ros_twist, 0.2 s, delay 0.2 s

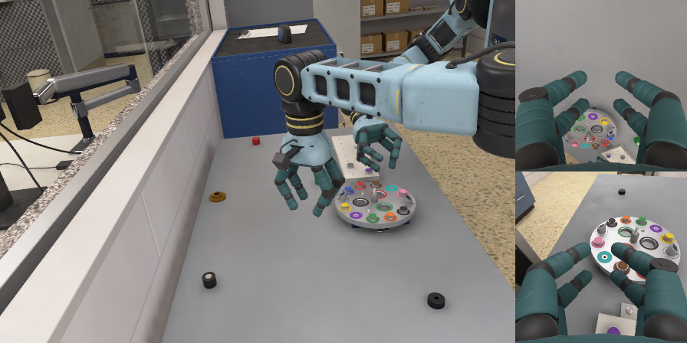R 311 -109 74, -17 90 -39, 98 18 0, 21, tips 19 -19 131, 19 19 131, -19 19 131, -19 -19 131. L 506 153 145, 0 1 -100, 84 -54 0, 30, tips 18 23 131, 19 -23 131, -19 -22 131, -19 23 131. Base. Camera 540 767 531, 7 -88 -46, -99 -2 -11

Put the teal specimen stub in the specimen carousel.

right_twist: {linear: {x: 0.037, y: -0.201, z: -0.029}, angular: {x: 0.00, y: 0.00, z: 0.29}}
right_gripper: {position: 0.021}
right_thumb: {thumb_x: 0.000, thumb_y: 0.000, thumb_z: 0.000}
right_index: {index_x: 0.000, index_y: 0.000, index_z: 0.000}
right_middle: {middle_x: 0.000, middle_y: 0.000, middle_z: 0.000}
right_ring: {ring_x: 0.000, ring_y: 0.000, ring_z: 0.000}
left_twist: {linear: {x: 0.001, y: -0.002, z: 0.000}, angular: {x: 0.00, y: 0.00, z: 0.00}}
left_gripper: {position: 0.030}
left_thumb: {thumb_x: 0.000, thumb_y: 0.000, thumb_z: 0.000}
left_index: {index_x: 0.000, index_y: 0.000, index_z: 0.000}
left_middle: {middle_x: 0.000, middle_y: 0.000, middle_z: 0.000}
left_ring: {ring_x: 0.000, ring_y: 0.000, ring_z: 0.000}
cmd_vel: {linear: {x: 0.000, y: 0.000}, angular: {z: 0.00}}
